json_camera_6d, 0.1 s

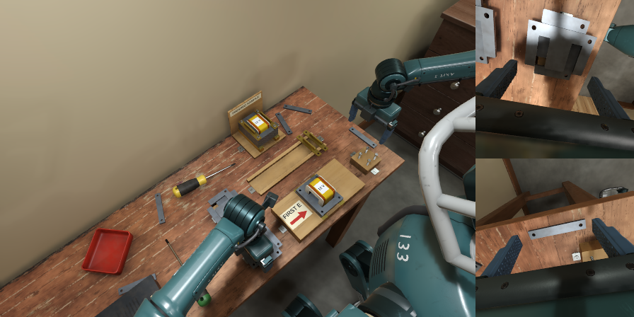R 389 -91 910, 9 54 84, 61 64 -47, 104. L 32 216 727, 10 55 83, 61 63 -48, 104. Base. Camera 787, -9 -54 -84
{"right": {"position": [0.389, -0.091, 0.910], "rotation": [0.789, -0.553, 0.270, 0.608, 0.637, -0.473], "gripper": 0.104}, "left": {"position": [0.032, 0.216, 0.727], "rotation": [0.786, -0.555, 0.272, 0.611, 0.628, -0.482], "gripper": 0.104}, "base": [0.000, 0.000, 0.000]}

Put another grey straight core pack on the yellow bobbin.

{"right": {"position": [0.389, -0.080, 0.922], "rotation": [0.789, -0.553, 0.270, 0.608, 0.638, -0.473], "gripper": 0.104}, "left": {"position": [0.032, 0.216, 0.727], "rotation": [0.786, -0.555, 0.273, 0.611, 0.628, -0.481], "gripper": 0.104}, "base": [0.000, 0.000, 0.000]}
